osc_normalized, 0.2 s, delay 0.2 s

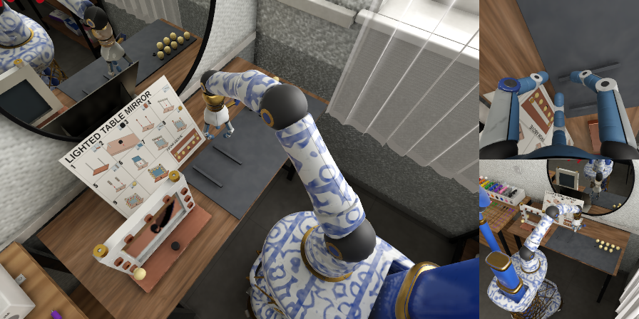R 597 -155 82, 0 0 -100, -69 73 0, 40, tips 0 -28 147, 24 14 147, -24 14 147. Base. Camera 171 283 905, 30 -41 -86, -80 -60 0

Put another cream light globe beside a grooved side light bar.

[0.000, 0.000, 0.000, 0.000, 0.000, 0.000, 0.43, 0.000, 0.000, 0.000, 0.000, 0.000, 0.000, 0.000, 0.000, 0.000, 0.000, -0.243, 0.000]
